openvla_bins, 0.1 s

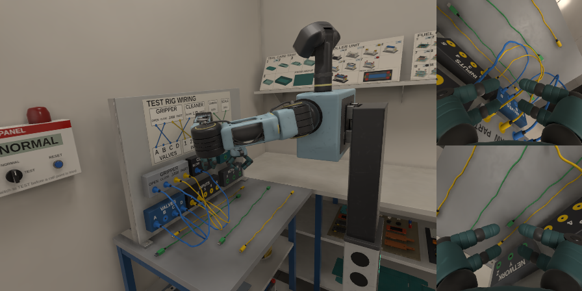R 112 129 1237, 8 97 23, -99 11 -11, 24, tips 19 -20 109, 19 20 109, -19 20 109, -19 -20 110. L -41 108 1048, 8 97 22, 21 20 -96, 24, tips 19 20 109, 19 -20 109, -19 -20 109, -19 21 109. Base. Camera 602, -8 -97 -23

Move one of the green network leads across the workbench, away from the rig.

128 133 132 129 143 131 54 128 128 128 128 128 128 128 128 128 128 128 128 128 127 129 128 113 125 55 128 128 128 128 128 128 128 128 128 128 128 128 128 128 128
